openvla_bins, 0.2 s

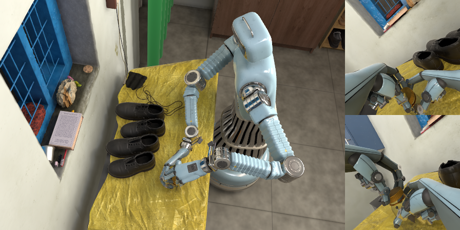R 21 305 1510, 36 93 -12, -89 30 -34, 44, tips 16 62 128, 26 121 128, 7 123 128, -10 65 58, -22 62 51. L 22 276 1463, -7 54 84, 98 -12 16, 38, tips 16 -62 127, 25 -116 127, 7 -116 127, -10 -65 57, -22 -62 51. Camera 2195, 7 -54 -84

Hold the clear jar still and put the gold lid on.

128 128 128 128 128 128 68 128 128 128 128 128 128 128 128 128 128 128 128 128 128 128 128 128 127 125 154 164 53 128 128 128 128 128 128 128 128 128 128 128 128 128 128 128
